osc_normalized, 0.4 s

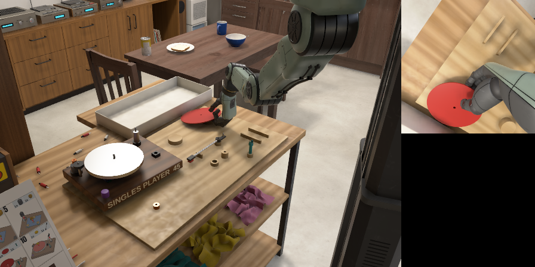R 494 -613 63, 77 -29 -57, -53 20 -82, 26, tips 20 37 149, 31 81 150, 8 83 150, -13 48 79. Base. Camera 56 831 869, 28 -81 -52, -94 -33 0

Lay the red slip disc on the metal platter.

[0.000, 0.000, 0.012, 0.000, 0.000, 0.000, 0.66, 0.001, 0.031, 0.000, 0.000, 0.000, 0.000, 0.000, 0.000, 0.000, 0.000, 0.000, 0.000, 0.000, 0.000, 0.000]
